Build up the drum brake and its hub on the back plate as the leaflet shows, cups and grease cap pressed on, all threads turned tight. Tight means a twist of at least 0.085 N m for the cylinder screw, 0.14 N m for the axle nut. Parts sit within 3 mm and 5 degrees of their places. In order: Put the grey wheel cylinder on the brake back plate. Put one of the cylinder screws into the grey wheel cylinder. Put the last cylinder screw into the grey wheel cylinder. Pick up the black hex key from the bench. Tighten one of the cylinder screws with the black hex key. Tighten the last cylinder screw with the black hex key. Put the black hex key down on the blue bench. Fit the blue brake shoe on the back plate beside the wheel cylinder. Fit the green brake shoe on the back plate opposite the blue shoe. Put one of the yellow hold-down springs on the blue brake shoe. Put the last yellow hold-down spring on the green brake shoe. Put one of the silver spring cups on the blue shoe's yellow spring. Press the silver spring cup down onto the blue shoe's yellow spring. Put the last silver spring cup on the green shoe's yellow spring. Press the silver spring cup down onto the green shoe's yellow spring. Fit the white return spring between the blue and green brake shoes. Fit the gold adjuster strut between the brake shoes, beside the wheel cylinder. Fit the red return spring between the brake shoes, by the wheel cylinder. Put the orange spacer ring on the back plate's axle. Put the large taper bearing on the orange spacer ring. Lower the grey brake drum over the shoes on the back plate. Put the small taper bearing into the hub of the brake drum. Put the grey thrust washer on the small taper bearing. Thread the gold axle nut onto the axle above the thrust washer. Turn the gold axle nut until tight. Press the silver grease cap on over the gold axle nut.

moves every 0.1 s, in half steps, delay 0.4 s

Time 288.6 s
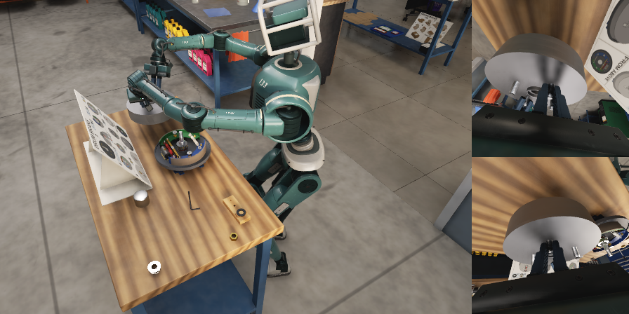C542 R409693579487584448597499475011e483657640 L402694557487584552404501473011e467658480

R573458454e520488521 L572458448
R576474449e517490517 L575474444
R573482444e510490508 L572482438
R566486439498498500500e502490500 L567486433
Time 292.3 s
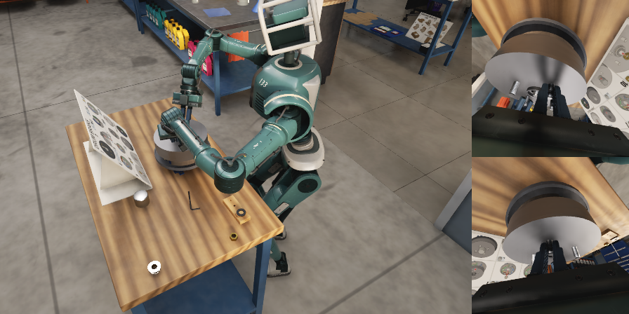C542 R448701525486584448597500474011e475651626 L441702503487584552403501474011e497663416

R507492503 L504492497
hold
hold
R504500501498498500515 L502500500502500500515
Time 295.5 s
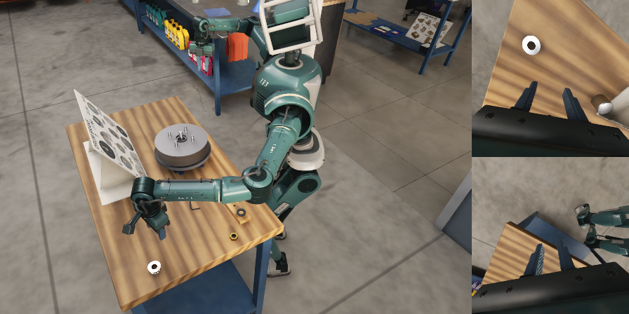C542 R461687624499600498597500474026e521650666 L439716402498599510429492570054e515662406

hold
hold
L498500500
hold
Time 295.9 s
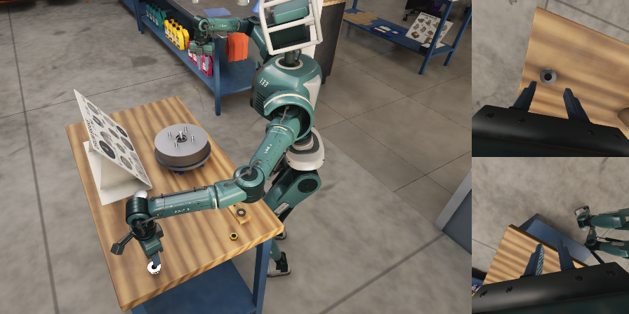C542 R461687625500600499597500474026e522650666 L439722385501600502443499582054e510664408

hold
hold
L498524500
L498548498498498498500
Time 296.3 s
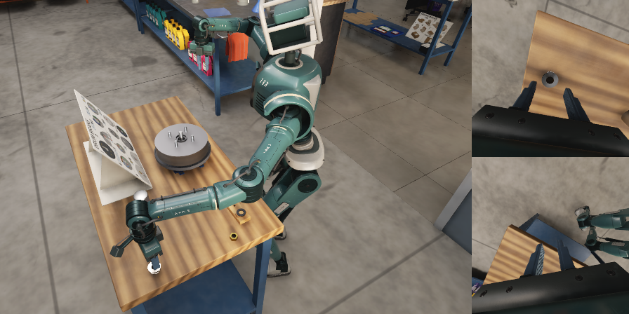C542 R461687625500600499597500474026e522650666 L438722384500600501444499583054e509664409

L500554498e493510505
L500542498
L500524498
hold
hold
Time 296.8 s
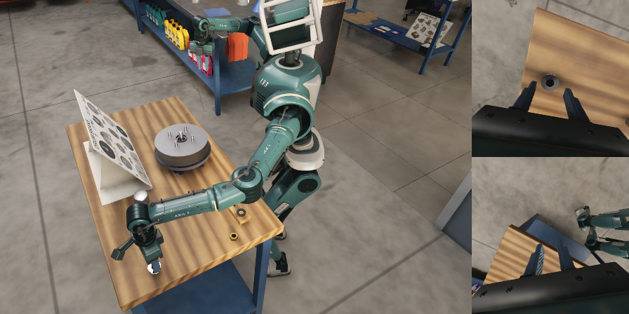C542 R461687625500600499597500474026e522650666 L438727384501600500444500583054e508666409

L500498500500500502460
L500500500500500502460
L500500500500500500460
L500500500500500500460
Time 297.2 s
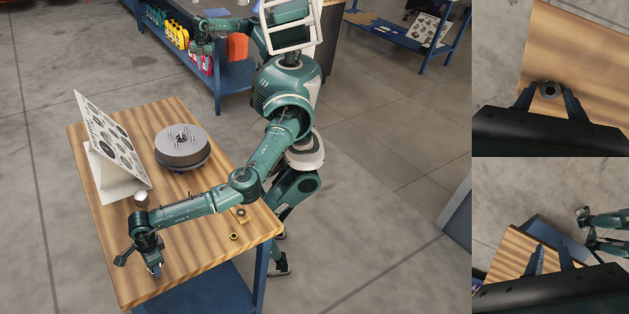C542 R461687625500600499597500474026e522650666 L438733384501600500444501583054e507667410

hold
hold
L502478512
L507456529
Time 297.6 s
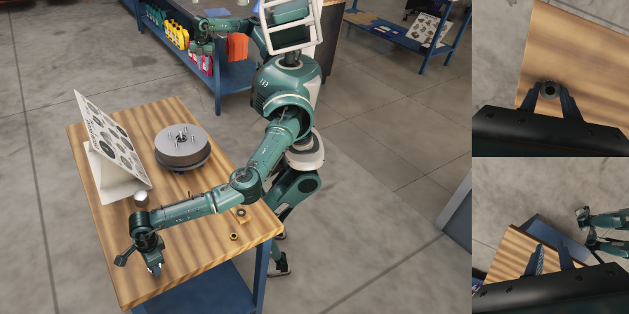C542 R461687625500600499597500474026e522650666 L438733384500600500444500583039e508667410

L514448556500502500500
L521450580
L523454593500502498500
L524458599502502498500
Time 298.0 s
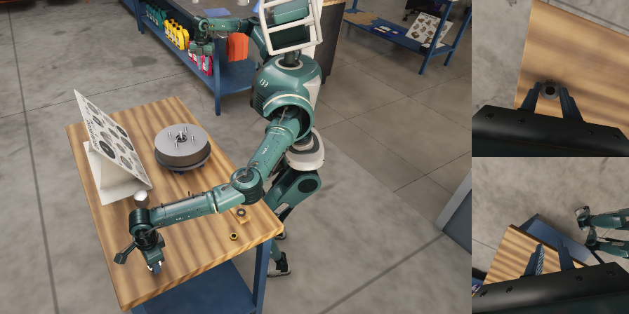C542 R461687625500600499597500474026e522650666 L438730386500600500444500583039e509666409

L525462601
L523466602
L519466604502502500500
L517468605e488488502
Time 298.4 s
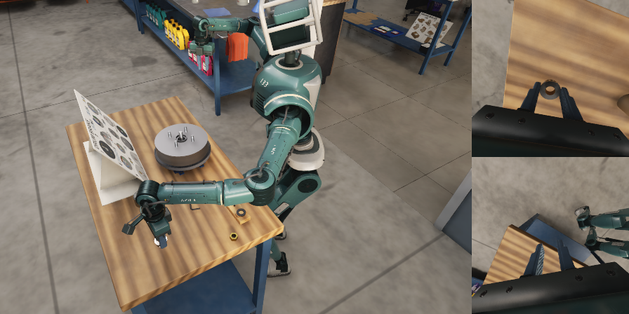C542 R461687625500600499597500474026e522650666 L443720403500600499445501583039e517663405

L513468605
L509470604502502498500
L505472607
L503474605500502500500
